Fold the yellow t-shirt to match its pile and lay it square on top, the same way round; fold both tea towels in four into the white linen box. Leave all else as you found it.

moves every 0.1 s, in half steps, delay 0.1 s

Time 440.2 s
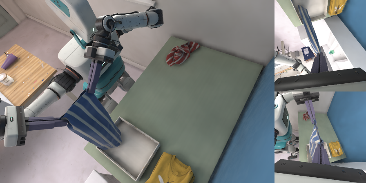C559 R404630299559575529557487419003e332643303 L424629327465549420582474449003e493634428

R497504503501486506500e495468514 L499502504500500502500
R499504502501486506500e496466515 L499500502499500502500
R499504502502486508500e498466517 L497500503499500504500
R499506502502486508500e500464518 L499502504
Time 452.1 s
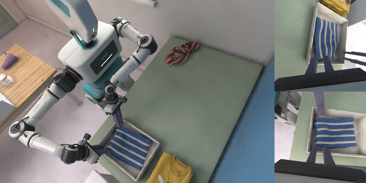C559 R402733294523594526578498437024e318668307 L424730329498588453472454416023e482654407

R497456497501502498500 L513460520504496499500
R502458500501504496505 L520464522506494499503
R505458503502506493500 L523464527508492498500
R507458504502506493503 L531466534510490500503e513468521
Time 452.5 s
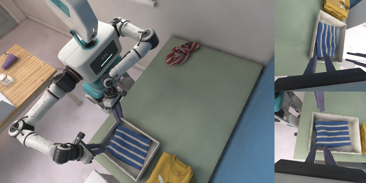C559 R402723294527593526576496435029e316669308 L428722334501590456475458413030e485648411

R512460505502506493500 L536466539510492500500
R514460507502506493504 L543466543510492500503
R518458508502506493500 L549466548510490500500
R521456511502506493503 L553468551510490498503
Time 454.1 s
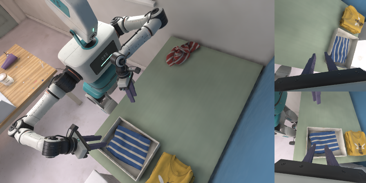C559 R412703298541587528569490428039e318667307 L453707358507595471484472405039e499639433

R533478510508500492500 L545502551507518496500
R535476510510500489500 L548502554507520496500
R535476510509502487500 L548504554507520496497
R536476512509502487500 L546504555509520494500
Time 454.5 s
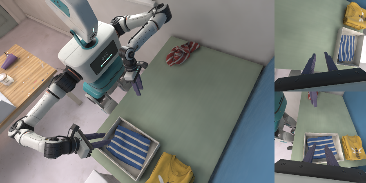C559 R420698300548581533568490427039e321665305 L464708370506596474469477408039e506642447

R536478514510500489500 L546504555509522494500e516504558
R538480513510500489500 L546504555509522496500
R538480513509502487500 L544504555509520496500
R536480514509502487500 L542504556507520494500
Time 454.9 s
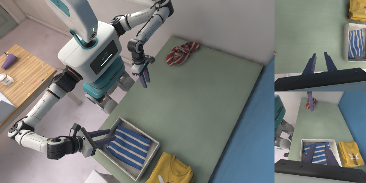C559 R428694304554574539566490426039e324663303 L474708382506598479453484413036e509644460

R536480514510500489500 L542506556507520494500
R537482516510500489500 L542506556509520496500
R539484515510502489500 L544508555509520496500e500510558
R539484515512500489500 L542508554508518498500e499512562
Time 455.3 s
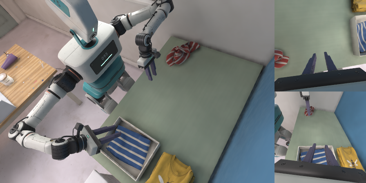C559 R437690307560567544565490425039e327662302 L483710395506598484439491421036e510647474

R537482516514500488500 L540510556506518501497e494514561
R539484517514500488500 L538516557508518500500e494518561
R539486517514500488500e517490494 L536518557508518500500
R539486517512500491500e513486495 L536520555508518500500
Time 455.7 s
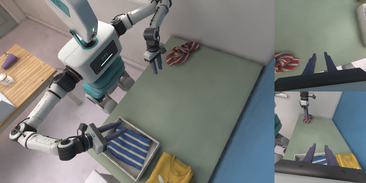C559 R445686311565557551565493424039e331660300 L492713407504599488429494430033e508651488

R538484520512502491500 L536522555506518501500
R538486522514500488500 L534526558506518501500
R540488519514500488500 L534528558508518500500
R542488519514500490500 L534530556508518500500
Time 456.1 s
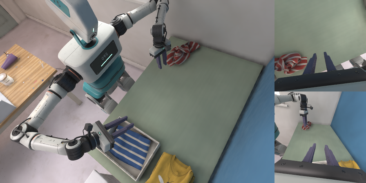C559 R454683315569546556564496423039e335658298 L499718420502600493419497441033e505657500

R540488521514500490500 L532532556506518501500
R540488521512502489500 L531532558506518501500
R538488522512502489500 L530532557508518500500
R531492517510500491500 L525526543506514501500
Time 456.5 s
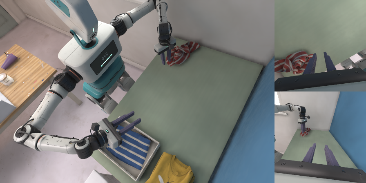C559 R463680320572535559564499423039e341658296 L506726433500600498412499453033e500661509

R523496511509500494500 L516520531504510501500
R512498505 L508510517
L501502506
hold
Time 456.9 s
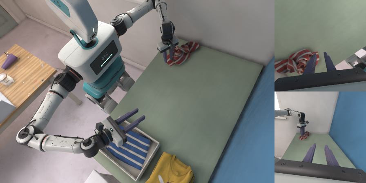C559 R466680322573531561564500423039e343659296 L508728437500600500410500457033e498662512

R500500500
L500502500
L499512506
L501524514500498500500
L503538520500496500500
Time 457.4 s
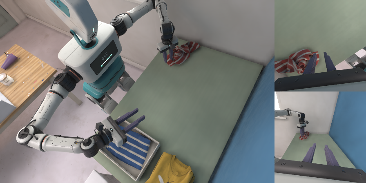C559 R466680322573531561564500423039e343659296 L508730438500600500410500457033e497663513

L502546524500496500497
L501546522500496500500
L502542516500496500500
L502536510500496500500
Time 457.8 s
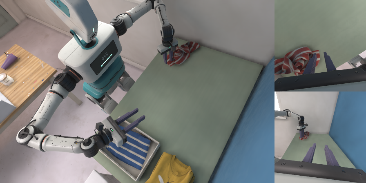C559 R466680322573531561564500423039e343659296 L509740443500600500411500454033e495666517

L503532505
L503530503
L504526501
L507520502e503498497
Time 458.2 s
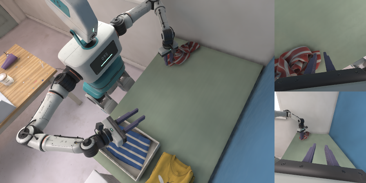C559 R466680322573531561564500423039e343659296 L509747444499600500412500452030e495667517

L509516504e502496500
L509512504
L507510504
L505508503
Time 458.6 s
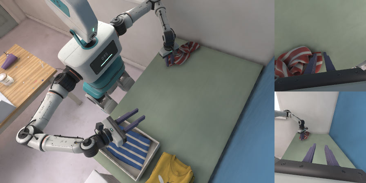C559 R466680322573531561564500423039e343658296 L511751445500600500412500453030e495667517

L500508500
L500506498
L500504500
hold
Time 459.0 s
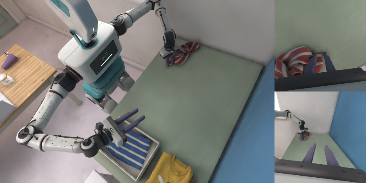C559 R466680322573531561564500423039e343658296 L511752445500600500412500453030e495667516

hold
L500504500500500500493
hold
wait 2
L498504500500500500492
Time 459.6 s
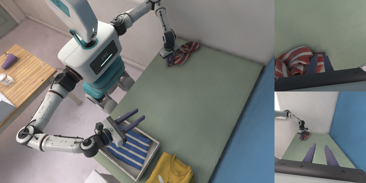C559 R466680322573531561564500423039e343658296 L512752445500600500412500453023e495667516

hold
hold
hold
L498504500499500502493
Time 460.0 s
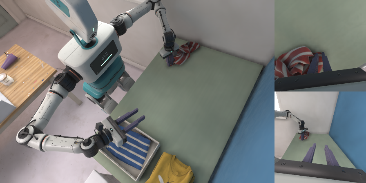C559 R466680322573531561564500423039e343658296 L512752445501600500412501453015e495667516

hold
hold
hold
L500504500500500500495
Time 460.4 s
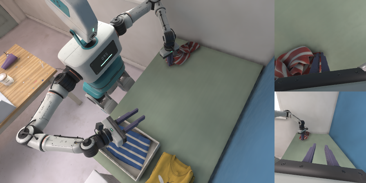C559 R466680322573531561564500423039e343658296 L512752445500600499412500453007e495667517

hold
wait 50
L498500500
L498494500
L500490500
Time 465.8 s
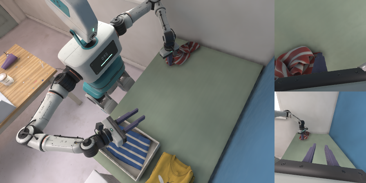C559 R466680322573531561564500423039e343658296 L511751445500600500412500453000e495667517

L500488500500500500513
L500492500
L502498501500500500526
L504500501
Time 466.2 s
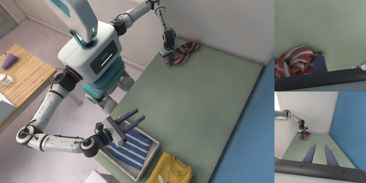C559 R466680322573531561564500423039e343658296 L512749445500600499412500453004e494667517

L504500501500500500528
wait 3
L500502500
hold
hold
